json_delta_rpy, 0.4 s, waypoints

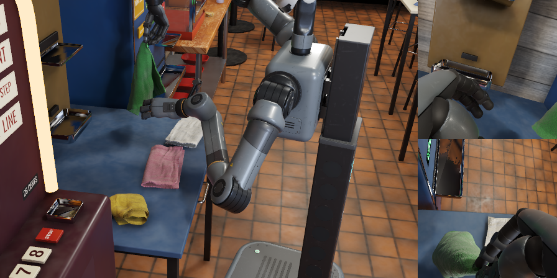R 627 -89 1124, 22 48 -85, -33 -78 -53, 0, tips 15 37 124, 24 52 125, 6 50 126, -13 48 121. L 513 85 941, 56 -60 -57, -79 -58 -17, 55, tips 17 -11 123, 27 -82 125, 6 -82 125, -16 -82 121. Base. Camera -198 1521 1705, 29 -83 -48, -94 -35 3

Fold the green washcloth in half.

{"right": {"position": {"x": -4.4, "y": 2.2, "z": -2.1}, "rotation": {"roll": 0.2, "pitch": 0.1, "yaw": -15.6}, "thumb": {"thumb_x": 6.3, "thumb_y": 36.6, "thumb_z": -18.4}, "index": {"index_x": -2.0, "index_y": -20.5, "index_z": -9.9}, "middle": {"middle_x": 0.0, "middle_y": -13.7, "middle_z": -7.1}, "ring": {"ring_x": -0.4, "ring_y": 0.3, "ring_z": 0.0}}, "left": {"position": {"x": -2.6, "y": 0.3, "z": 6.0}, "rotation": {"roll": -7.0, "pitch": 2.3, "yaw": 6.8}, "thumb": {"thumb_x": 0.1, "thumb_y": 0.1, "thumb_z": 0.0}, "index": {"index_x": -0.4, "index_y": 0.6, "index_z": 0.0}, "middle": {"middle_x": 0.0, "middle_y": 0.3, "middle_z": 0.0}, "ring": {"ring_x": 0.3, "ring_y": 0.3, "ring_z": 0.0}}, "base": {"forward": -0.2, "left": 0.0, "turn_left": 0.0}}
